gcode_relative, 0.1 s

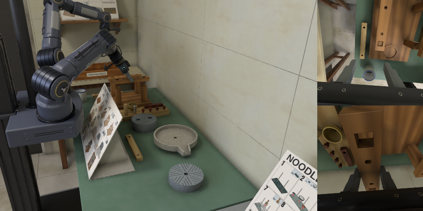R 503 279 194, 50 -1 -86, 1 100 0, 39. L 401 492 322, 0 0 -100, 0 -100 0, 59. Base. Camera 114 -1280 726, 32 86 -41, 94 -34 1

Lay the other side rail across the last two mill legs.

T1 G91 G1 X-0.1 Y0.3 Z-1.4 A0.0 B0.0 C0.0 S29.5
